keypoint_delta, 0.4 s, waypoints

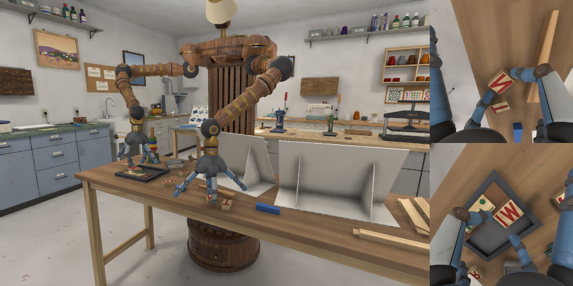R -447 367 1232, -4 100 -8, 45 9 89, 58, tips 0 -39 179, 147 0 157, 0 39 179, -145 0 159. L -14 405 871, 1 100 0, -19 0 98, 61, tips 0 40 179, 146 0 157, 0 -40 179, -146 0 157. Base. Camera 1236, 0 20 98, 100 0 0

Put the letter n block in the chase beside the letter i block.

R500499500498501496502501504i500500500m500500500r498500498 L501506501500501493499500502t500498500i500500500m500502500r499500499 B500500500
